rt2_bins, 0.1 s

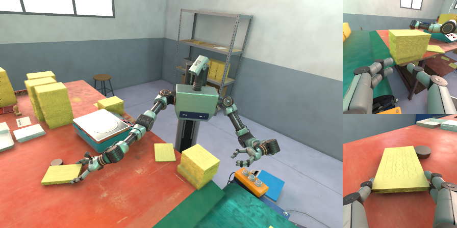R 702 -658 803, 15 -85 -50, -99 -17 0, 100, tips 0 -59 146, 12 59 148, -12 58 148. L 600 196 888, 30 -92 -26, -95 -31 0, 30, tips 0 24 146, 12 -23 147, -12 -23 147. Camera 1373 -211 1591, -87 2 -50, -2 100 9

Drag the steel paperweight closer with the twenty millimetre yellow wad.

0 122 125 129 128 128 122 84 128 128 128 128 128 128 128 128 128 128 128 128 128 128 128 193 128 128 128 128 128 128 128 128 128
